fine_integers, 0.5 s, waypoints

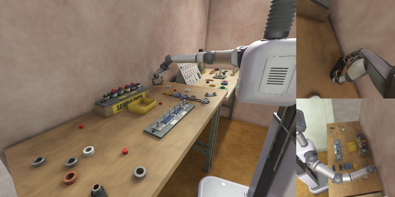R 617 -389 48, -1 0 -100, 98 22 -1, 45, tips 13 0 105, 13 77 106, 5 36 54, -8 34 49. Base. Camera 233 609 340, 40 -84 -38, -91 -41 -6
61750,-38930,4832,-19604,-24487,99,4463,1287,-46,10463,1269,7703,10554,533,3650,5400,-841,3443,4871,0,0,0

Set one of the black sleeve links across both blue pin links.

56250,-29248,9586,-16476,-26723,-39,2962,1259,1076,10544,1321,6608,10615,533,3749,5248,-841,3584,4684,-1,26,0
